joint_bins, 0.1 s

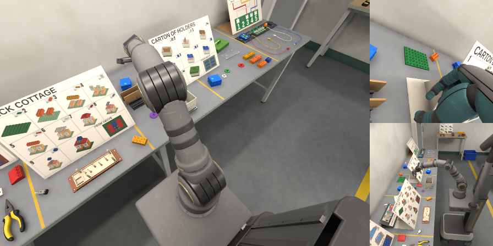R joints 2 30 -14 81 -18 37 40, 603 -161 983, 3 -2 -100, 75 -66 3, 12, tips 13 22 105, 13 58 105, 5 36 62. Torso joints 506. Base. Head -40 55. Camera -5 112 1467, 44 -37 -82, -64 -77 0

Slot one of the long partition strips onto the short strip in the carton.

140 135 145 123 138 123 98 23 128 124 129 127 131 130 128 128 130 128 128 128 128 128 128
